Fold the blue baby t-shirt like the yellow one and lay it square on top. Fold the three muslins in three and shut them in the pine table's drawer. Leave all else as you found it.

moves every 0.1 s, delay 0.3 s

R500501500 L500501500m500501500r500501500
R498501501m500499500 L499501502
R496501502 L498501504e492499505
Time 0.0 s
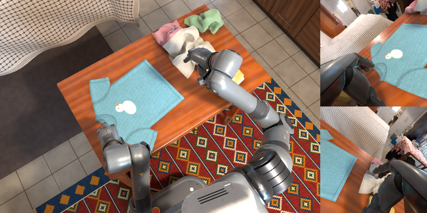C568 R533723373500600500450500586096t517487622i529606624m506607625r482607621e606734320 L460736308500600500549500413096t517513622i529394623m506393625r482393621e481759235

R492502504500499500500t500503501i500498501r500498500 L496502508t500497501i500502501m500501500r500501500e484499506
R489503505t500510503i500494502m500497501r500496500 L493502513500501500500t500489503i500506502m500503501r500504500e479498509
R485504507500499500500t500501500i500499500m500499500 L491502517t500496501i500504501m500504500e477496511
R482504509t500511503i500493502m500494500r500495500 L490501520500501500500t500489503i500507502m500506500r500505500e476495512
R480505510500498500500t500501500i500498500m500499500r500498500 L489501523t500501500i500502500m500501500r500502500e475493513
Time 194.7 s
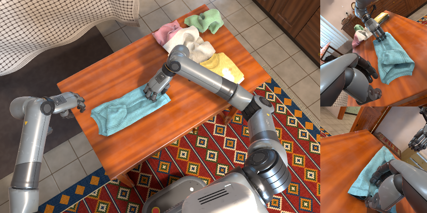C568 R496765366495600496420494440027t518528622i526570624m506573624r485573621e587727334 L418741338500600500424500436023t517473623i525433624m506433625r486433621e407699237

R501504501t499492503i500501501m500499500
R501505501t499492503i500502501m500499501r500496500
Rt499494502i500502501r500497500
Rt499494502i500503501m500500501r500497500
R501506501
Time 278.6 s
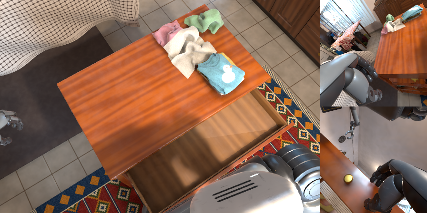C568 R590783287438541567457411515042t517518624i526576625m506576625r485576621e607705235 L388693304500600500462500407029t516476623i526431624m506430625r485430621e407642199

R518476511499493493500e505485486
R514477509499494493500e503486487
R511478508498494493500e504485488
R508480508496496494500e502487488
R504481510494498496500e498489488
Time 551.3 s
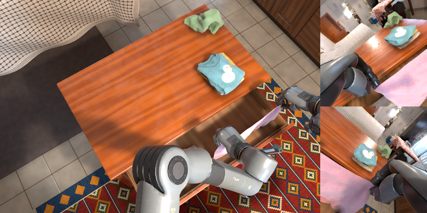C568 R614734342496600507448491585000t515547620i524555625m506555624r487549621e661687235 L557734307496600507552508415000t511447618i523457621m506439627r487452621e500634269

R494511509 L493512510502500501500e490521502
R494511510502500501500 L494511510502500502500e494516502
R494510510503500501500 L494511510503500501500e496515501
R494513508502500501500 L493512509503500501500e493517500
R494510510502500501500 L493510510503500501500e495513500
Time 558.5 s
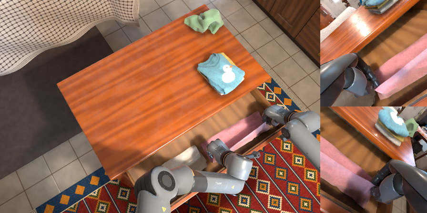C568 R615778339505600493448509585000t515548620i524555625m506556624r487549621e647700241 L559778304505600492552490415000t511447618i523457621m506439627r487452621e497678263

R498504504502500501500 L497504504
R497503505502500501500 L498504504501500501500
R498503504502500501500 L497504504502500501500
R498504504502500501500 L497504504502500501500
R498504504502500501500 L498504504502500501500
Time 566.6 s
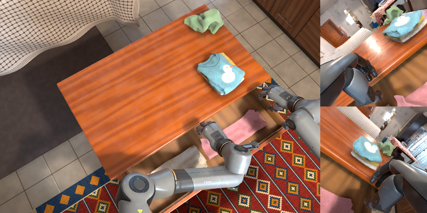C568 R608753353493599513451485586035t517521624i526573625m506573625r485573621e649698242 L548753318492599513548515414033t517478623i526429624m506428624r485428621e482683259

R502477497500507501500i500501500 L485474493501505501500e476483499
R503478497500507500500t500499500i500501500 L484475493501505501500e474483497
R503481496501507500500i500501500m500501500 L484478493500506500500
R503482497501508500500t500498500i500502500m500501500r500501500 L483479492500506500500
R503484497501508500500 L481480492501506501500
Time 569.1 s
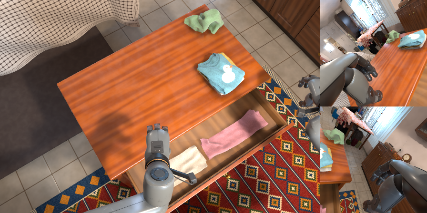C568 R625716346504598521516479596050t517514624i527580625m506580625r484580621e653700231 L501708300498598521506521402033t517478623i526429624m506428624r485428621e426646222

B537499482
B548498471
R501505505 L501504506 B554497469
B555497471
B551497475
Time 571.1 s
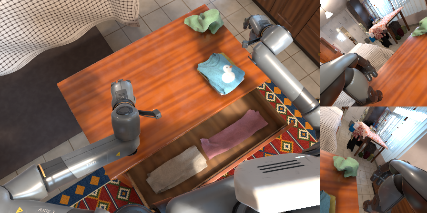C568 R580716411499598521494479598050t517514624i527580625m506580625r484580621e634700303 L469708338494598520527521406033t517478623i526429624m506428624r485428621e414645248

R502500498 B511499539
L502500499 B507499523
R503501500
R503501501 L502501501
hold
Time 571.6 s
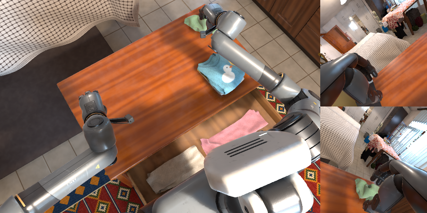C568 R542716422495598520476479595050t517514624i527580625m506580625r484580621e615700328 L447708330490598518545521413033t517478623i526429624m506428624r485428621e410645229

hold
hold
hold
hold
hold
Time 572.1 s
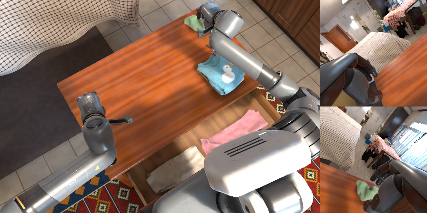C568 R542716423495598520475479594050t517514624i527580625m506580625r484580621e613699329 L447708329490598518545521413033t517478623i526429624m506428624r485428621e410646228

hold
L500501500
R501502501t500499500r500501500 B500500500
R503503505
R506505510501500500500i500501500m500501500
R509507515502500501500t500499500
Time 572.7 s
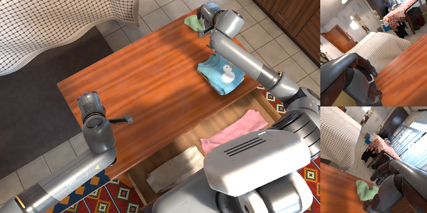C568 R542716423495598520475479595050t517514624i527580625m506580625r484580621e614700329 L447708330490598518545521413033t517478623i526429624m506428624r485428621e410646228

R513510520503500501500t500498500i500502500m500502500r500502500
R517513525503500501500
R519514530504500501500t500498500i500502500m500502500r500502500
R520515532504500501500
R521516532504500501500t500498500i500502500m500502500r500502500
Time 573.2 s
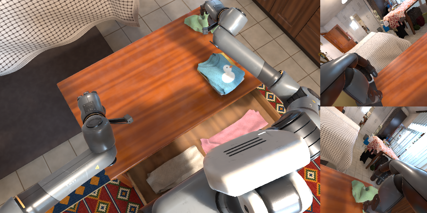C568 R547720431494597523475476594053t517512624i527581625m506582625r484581621e614699329 L447708330490598518545521413033t517478623i526429624m506428624r485428621e410646228

R520515531504500501500
R518514529504500501500t500498500i500502500m500502500r500502500
R515512524504500501500m500501500
R512510519503500501500m500501500
R508507513
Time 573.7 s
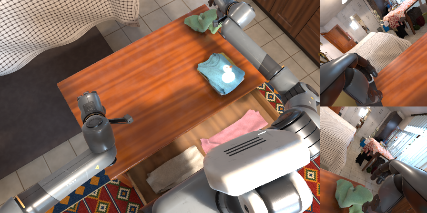C568 R558727448492595529476470592057t517510624i527583625m506584625r484584621e612698333 L447708330490598518545521413033t517478623i526429624m506428624r485428621e410646228

R506504508502500500500
hold
R500501501
hold
R500501500
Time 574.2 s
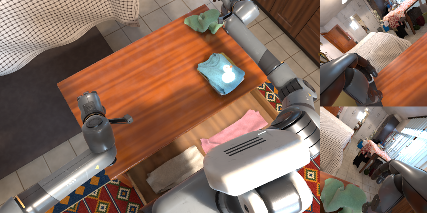C568 R563731456491594533476465591059t517509624i527584625m506585625r484585621e609697336 L447708330490598518545521413033t517478623i526429624m506428624r485428621e410646228

R500501500t500498500i500502500m500501500r500502500
R498501501499500500500
R496502503499499500500t500496500i500504500m500504500r500504500
R496502504499498499500
R496503503
R496503503499499500500
R496503503498499500500t500496500i500504500m500504500r500504500
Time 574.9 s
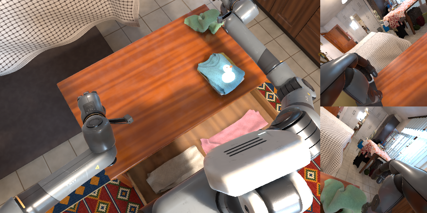C568 R562731457491594533475466591063t517507624i527587625m506586625r484587621e608696337 L447708330490598518545521413033t517478623i526429624m506428624r485428621e410646228

R496503503
R496504503499499499500
R496504503499498499500
R497503503
R497504503499499500500t500498500i500502500m500502500r500502500
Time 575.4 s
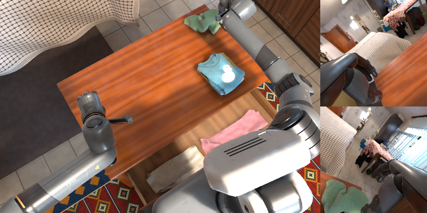C568 R560732459491595530473468591073t517502624i528592625m506592625r483592621e606695340 L447708330490598518545521413033t517478623i526429624m506428624r485428621e410646228

R497505502t500497500
R497505502500499500500m500502500
R497506502499498500500
R497506502
R498505502
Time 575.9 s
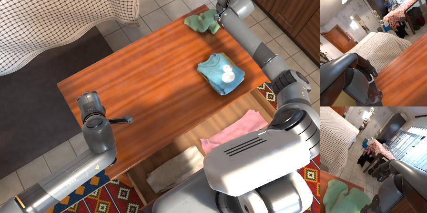C568 R558734460491595528471470591078t516500624i528594625m506594625r483594621e604694342 L447708330490598518545521413033t517478623i526429624m506428624r485428621e410646228

R497505502499499499500i500501500r500501500
R498506502
R499506501
R499506500499499500500
R499506501
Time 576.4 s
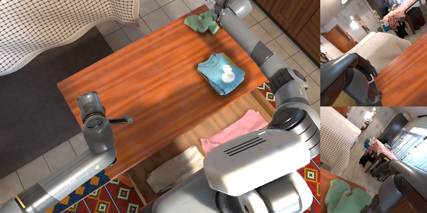C568 R556737461491596527468472591080t516499624i528594625m506595625r483595621e601693344 L447708330490598518545521413033t517478623i526429624m506428624r485428621e410646228

R499506501
R498506501500499500500
R499506501
R499507501
R499507500499500500500
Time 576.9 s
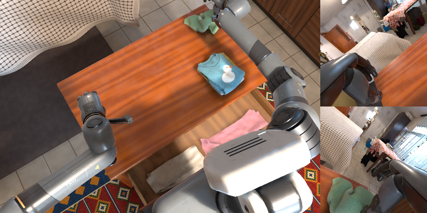C568 R556740462491596525467473590080t516499624i528595625m506595625r483595621e600693344 L447708330490598518545521413033t517478623i526429624m506428624r485428621e410646228

R499506500499499500500
R499506501
R500506501
R500507500
R499507500499500499500
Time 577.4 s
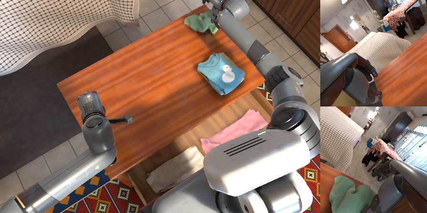C568 R555743462491597524466474590080t516499624i528595625m506595625r483595621e598693345 L447708330490598518545521413033t517478623i526429624m506428624r485428621e410646228

R499506501
R499506501
R500507500500499500500
R500507500
R500507500
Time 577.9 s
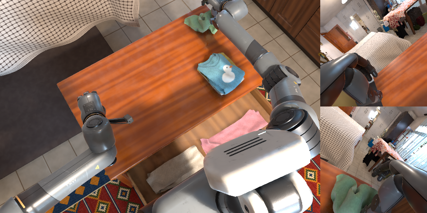C568 R555746462491597523465475590080t516499624i528595625m506595625r483595621e596693346 L447708330490598518545521413033t517478623i526429624m506428624r485428621e410646228

R500507500499500500500
R500506501
R499506501
R499507500
R500507500
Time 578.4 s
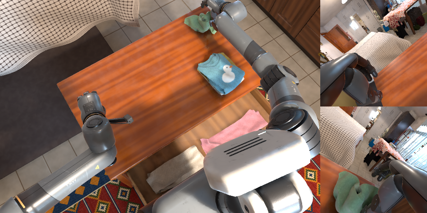C568 R555749462491597523464476590080t516499624i528595625m506595625r483595621e595693346 L447708330490598518545521413033t517478623i526429624m506428624r485428621e410646228

R500507500
R500506500
R500505500500499500500
hold
hold
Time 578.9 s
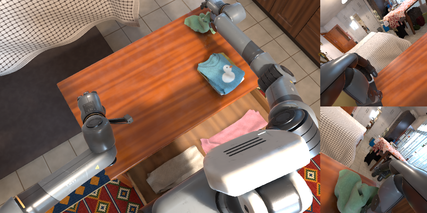C568 R554752463491597522464476590080t516499624i528595625m506595625r483595621e593693347 L447708330490598518545521413033t517478623i526429624m506428624r485428621e410646228

hold
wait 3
R500502500t500501500r500496500
R501504500499500499500t501508501i500496501m500497500r501494500
R501505499t500501500i500498500m500498500r500499500
R500504499t500503500i500496500m500495500r500497500
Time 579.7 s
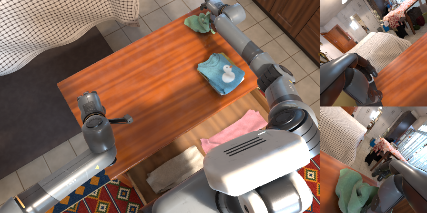C568 R554753462491597522463476590080t516499624i528595625m506595625r483595621e592693347 L447708330490598518545521413033t517478623i526429624m506428624r485428621e410646228

R500504499t500502499m500495500r500496500
R500504499i500497500m500495500
R501504499499500500500t500504500i500496500m500495500r500496500
R501504499t500505500i499494500m500495500r500496500
R501504499t500505500i500496500m500495500r500496500
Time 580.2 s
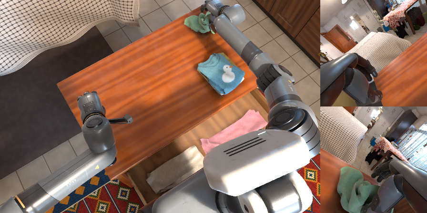C568 R555755462492597522463477590071t517503624i528591625m506590625r484589621e592693347 L447708330490598518545521413033t517478623i526429624m506428624r485428621e410646228

Rt500504500i500496500m500495500r500495500
R500503499t500505500i500496500m500495500r500495500
R500504498i500496500m500495500r500495500
R501504498t500504500i500496500m500496500r500496500
R501503499t500504500i500495500m500495500r500495500
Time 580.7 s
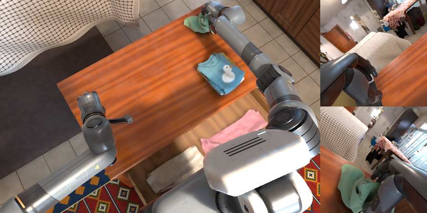C568 R555756461492598521463478590058t517509624i527584625m506582625r484583621e592693347 L447708330490598518545521413033t517478623i526429624m506428624r485428621e410646228

R500503499t500504500i500495500
R500503499t500504500i499494500m500495500r501494500
R500502499t500504500i499494500
R501501499t500504500
Rt500504500
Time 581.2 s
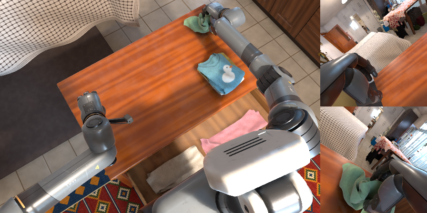C568 R555758460492597521463478590044t517515624i526577625m506575625r485575621e592694346 L447708330490598518545521413033t517478623i526429624m506428624r485428621e410646228

Rt500506499i500495499m500498499r500497500
Rt501517496i499489497m500494498r501494500
Rt502526492i499483495m500491497r501494500
Rt503528491i499484495m500490498r500495500
R500501500t502519493i499488496m500492498r500495499
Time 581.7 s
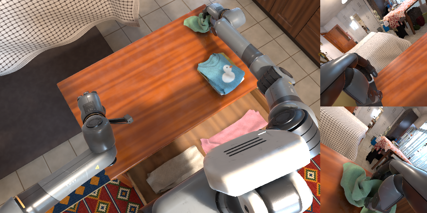C568 R556758460492597521463478590033t517521623i526570625m506571624r485570621e593694346 L447708330490598518545521413033t517478623i526429624m506428624r485428621e410646228

Ri499490497m500493499r500495500
Rt501513495i499488497m500493499r500495500
Rr500496500
R500501499t502515493i499486495m500493498r500496500
Rt502516493i499485495m500492498r500496500
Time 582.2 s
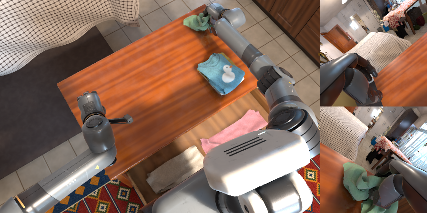C568 R555758460492597521463478590001t518542619i525559622m506561622r486561621e593694346 L447708330490598518545521413033t517478623i526429624m506428624r485428621e410646228

Rt501514495i499486496m500493499r500496500
Rt501512496i499488496
Rt502519492i499484494m500492497r500497500
Rt502519492r500497500
Rt502522490i498482492m500491496
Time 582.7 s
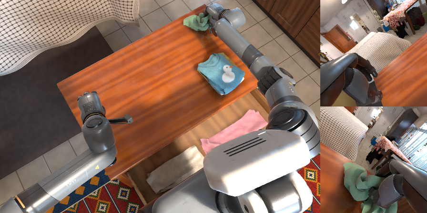C568 R555758460492597521463478590000t518541620i524557624m506558624r487555621e593695345 L447708330490598518545521413033t517478623i526429624m506428624r485428621e410646228

Rt502523489i498481492
Rt502524489m500490496
Ri498480492r500499499
Rr500498499
Rt503525488i498479491m500489495
Rr500498500
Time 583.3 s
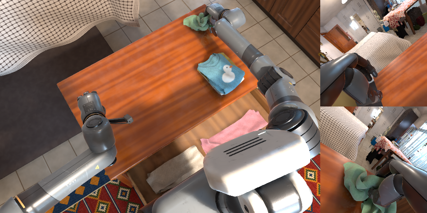C568 R555758460492597521463478590000t518541621i524558625m506556624r487552621e593695345 L447708330490598518545521413033t517478623i526429624m506428624r485428621e410646228

hold
Ri498478490
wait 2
R500498499
R499494498
R498489498501501500500
R497485496
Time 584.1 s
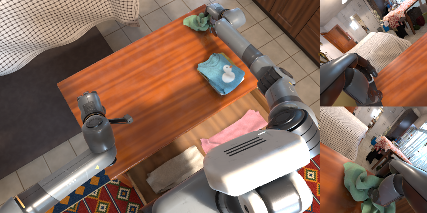C568 R555758460492598521463478590000t518541621i524557625m506556625r487550621e593695345 L447708330490598518545521413033t517478623i526429624m506428624r485428621e410646228

R495480494501500501500
R494477493e517497496
R492476492
R491476490501500500500
R490477489
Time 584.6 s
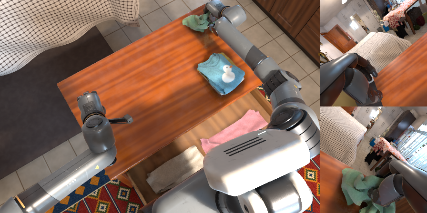C568 R553749457491597522464476590000t518541621i524557625m506556625r487550621e598696343 L447708330490598518545521413033t517478623i526429624m506428624r485428621e410646228

R490478488500499500500
R488477487
R488478486500499501500
R487479486501498501500
R486481485
